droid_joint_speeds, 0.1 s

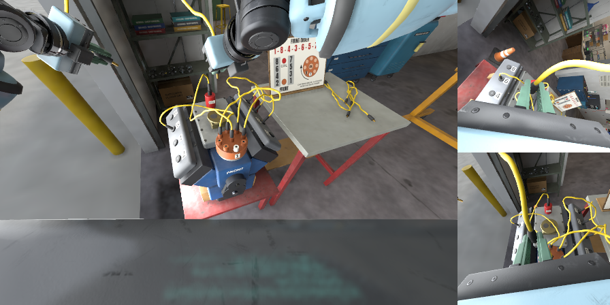R joints 139 19 -111 103 74 -47 68, 540 28 1236, 68 38 -63, 50 -87 2, 14. L joints 87 60 -47 107 57 -74 89, 591 353 1243, 82 -6 -56, 41 -62 67, 14. Torso joints 497. Base. Head 0 52. Camera 116 1 1415, 62 0 -79, 0 -100 0

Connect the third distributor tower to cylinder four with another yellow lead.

[0.00, 0.03, 0.00, 0.02, -0.01, 0.00, 0.00, 1.00, 0.01, -0.01, 0.00, 0.01, -0.01, -0.02, 0.02, 1.00, 0.000, -0.011, 0.025, -0.01, 0.00, 0.00]
